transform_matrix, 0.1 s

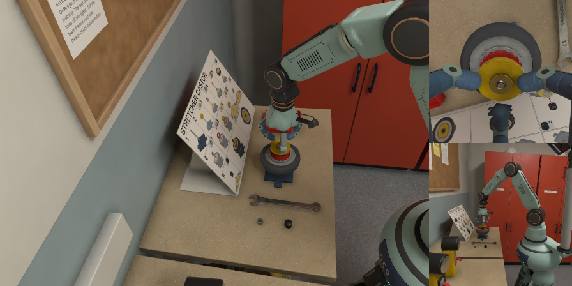R 281 -369 135, 0 -1 -100, 94 34 0, 41, tips 0 -30 133, 24 14 132, -24 14 132. Base. Camera 499 322 886, -2 -70 -71, -98 14 -11
matrix: -0.339 0.941 0.000 0.281 0.941 0.339 -0.008 -0.369 -0.008 -0.003 -1.000 0.135; gripper: 0.041; thumb: 0.000 -0.030 0.133; index: 0.024 0.014 0.132; middle: -0.024 0.014 0.132
base: 0.000 0.000 0.000

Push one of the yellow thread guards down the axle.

matrix: -0.337 0.941 -0.001 0.281 0.941 0.337 -0.009 -0.369 -0.008 -0.004 -1.000 0.129; gripper: 0.022; thumb: 0.000 -0.020 0.129; index: 0.009 0.006 0.123; middle: -0.010 0.006 0.123
